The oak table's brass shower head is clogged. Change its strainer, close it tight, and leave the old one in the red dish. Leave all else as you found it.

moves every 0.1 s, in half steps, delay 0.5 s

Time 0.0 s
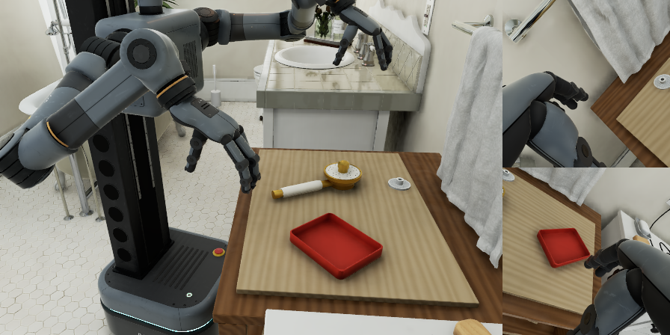C528 R488582400499600500593501464096t517487622i529606624m506607625r482607621e393585420 L572561505500600501407499536096t517513622i529394623m506393625r482393621e535551595

hold
B500500496
B501500485
B501500469
R498500498 L499500496 B502500453
R495502497 L497500494 B502500441
B503500433
R498500498 B503500429
L500498500 B503500427
B503500428
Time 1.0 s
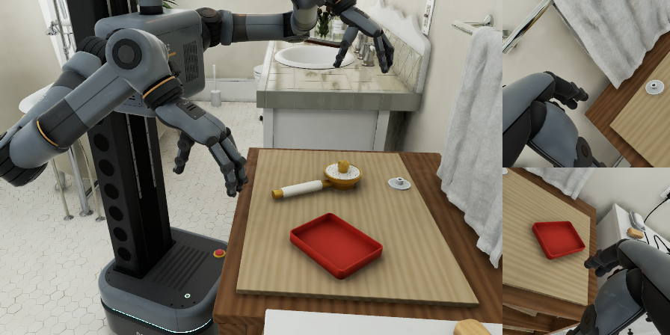C528 R478581395499600500590501457096t517487622i529606623m506607625r482607621e384585422 L569561494499600501410499543096t517513622i529394623m506393625r482393621e539551586

B503500432
B502500441
B502500451
R503498504 B502500465
L503500504 B501500480
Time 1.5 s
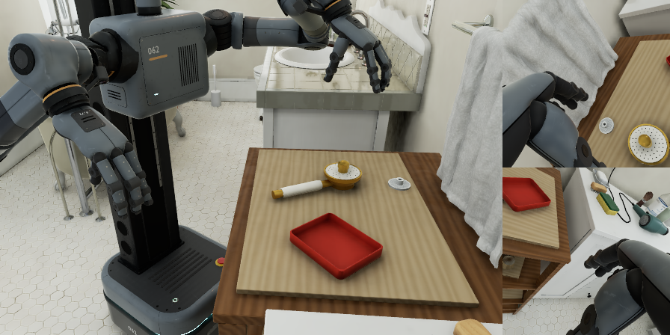C528 R439582385499600500576501435096t517487622i529606623m506607625r482607621e357585436 L554561456500600501424499565096t517513622i529394623m506393625r482393621e549551553

hold
R504498501 L503500504
hold
hold
L500500500
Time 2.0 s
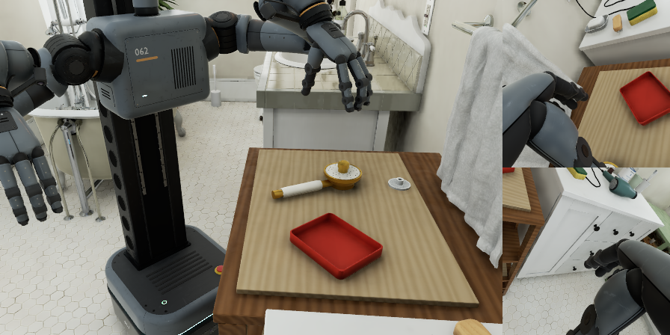C528 R415582384500600501564501423096t517487622i529606623m506607625r482607621e342585448 L539561435500600501436499577096t517513622i529394623m506393625r482393621e551551532

hold
hold
hold
Lr500505501
Lr502527499
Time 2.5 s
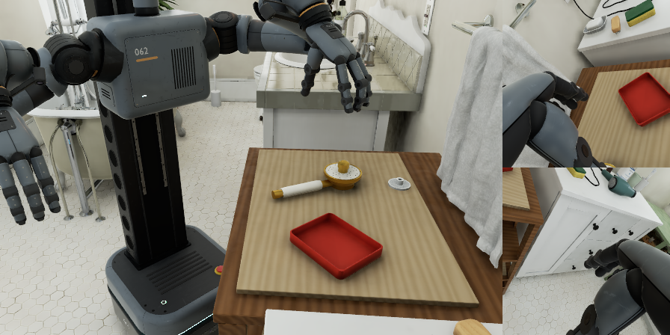C528 R416582384500600501564501423096t517487622i529606623m506607625r482607621e342585447 L540561436500600501435499576096t517513622i529394623m506393625r482393621e551551533

Lr505559478
Lr504558453
Lr502534450
Lr500508469
Lr500500490
Lr500500496
Lr500500498
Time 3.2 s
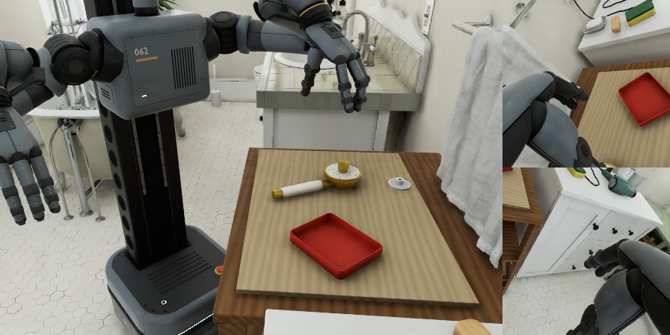C528 R416582384500600500564501423096t517487622i529606623m506607625r482607621e342585447 L540561436500600501435499576096t517513622i529394623m506393625r486441610e551551533

Rr500495501
Rr502473499
Rr505441478
Rr504442453
Rr502467449
hold
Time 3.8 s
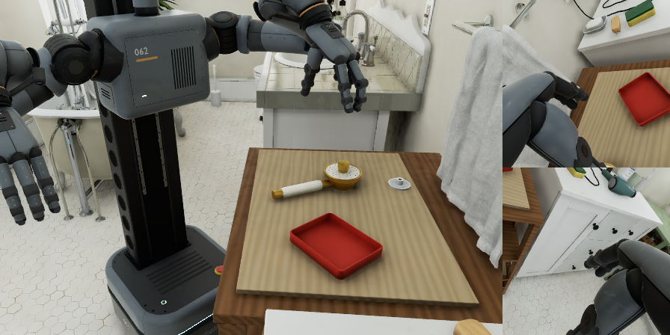C528 R416582384500600500564501423096t517487622i529606623m506607625r482607621e342585447 L540561436500600501436499576096t517513622i529394623m506393625r487460567e551551533

Rr500499491
Rr500500497
R502500502500498500500t500504501i500496501m500496500 L500500500500502500500t500496501i500504501m500504500
R511498506498492498500t500510502i499491501m500490500 L502498502500506500500t500490502i499509501m500510500
R523498512495484497500t500510501i499489501m500488500 L503498504500510500500t500490501i499511501m500512500
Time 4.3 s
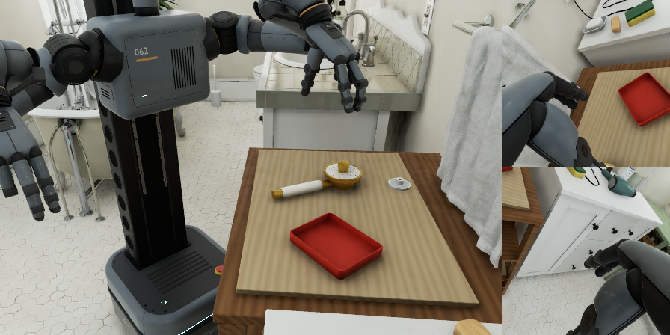C528 R416582384500600500564501423096t517487622i529606623m506607625r487540573e342585447 L540561436500600501436499576096t517513622i529394623m506393625r487460567e551551533

R532496520495476495500t500512501i499488500m500488500 L504498507500516500500t500488501i499512500m500512500
R541496524495468493500t500512500i499489500m500488500 L505498507500520500500t500488500i499511500m500512500
R548496527493464493500t500511500i499489500m500488500 L507496507500522500500t500489500i499511500m500512500
R550496527492464491500t500511500i499489500m500488500 L508496509500524500500t500489500i499511500m500512500
R548496527492464491500t500504500i500499500m500499500 L506496509500526500500t500496500i500501500m500501500
